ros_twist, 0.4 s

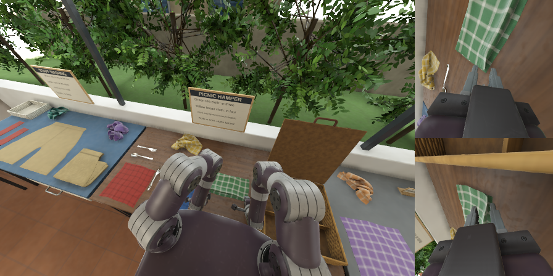R 350 -140 60, 63 6 -77, -75 -20 -63, 29. L 347 116 57, 62 -4 -78, -77 -24 -60, 28. Base. Head 15 48. Camera 19 20 949, 64 17 -74, 26 -97 0

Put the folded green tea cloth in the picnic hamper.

right_twist: {linear: {x: -0.002, y: 0.011, z: 0.020}, angular: {x: -0.27, y: 0.35, z: 0.50}}
right_gripper: {position: 0.033}
left_twist: {linear: {x: -0.005, y: -0.007, z: 0.020}, angular: {x: -0.38, y: 0.43, z: 0.45}}
left_gripper: {position: 0.033}
cmd_vel: {linear: {x: 0.000, y: 0.000}, angular: {z: 0.000}}
head: {pan: 0.00, tilt: 0.00}
